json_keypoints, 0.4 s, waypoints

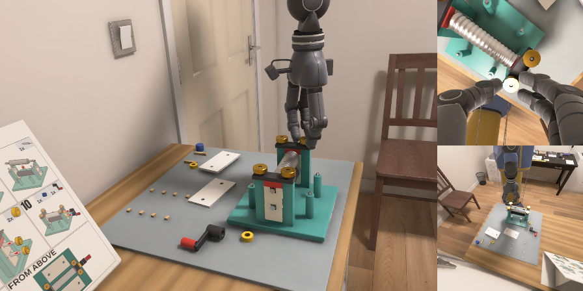R 640 -92 147, 0 0 -100, 17 -99 0, 24, tips 0 -24 177, 15 23 178, -15 23 178. Camera 778 612 429, 7 -92 -38, -100 -4 -8
{"arm": {"points": [640.2, -92.4, 267.0, 636.5, -70.5, 147.0, 643.9, -113.8, 146.9], "thumb": [0.0, -23.5, 176.8], "index": [15.2, 22.8, 178.2], "middle": [-15.2, 22.9, 177.8]}}

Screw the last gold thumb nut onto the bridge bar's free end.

{"arm": {"points": [640.7, -91.8, 267.6, 640.7, -74.1, 147.5, 640.0, -110.2, 147.7], "thumb": [0.0, -21.1, 177.0], "index": [15.2, 20.2, 177.5], "middle": [-15.2, 15.3, 177.9]}}
